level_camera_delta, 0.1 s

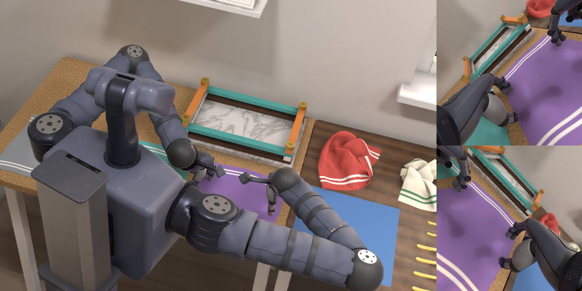R 253 1328 1184, 0 100 0, 11 0 99, 50, tips 15 14 124, 24 79 125, 7 79 125, -10 40 66, -22 39 60. L 58 1327 1241, 0 100 0, -45 0 -89, 49, tips 15 -15 124, 24 -79 126, 6 -79 125, -10 -40 66, -21 -39 60. Base. Camera 2144, 5 69 72, 100 -8 0

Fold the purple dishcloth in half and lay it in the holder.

R500512500500500500501t500500500i500500500m500500500r500501500l501500500 L500512500500500500501t500500500i500500500m500500500r500500499l500500500 B500500500
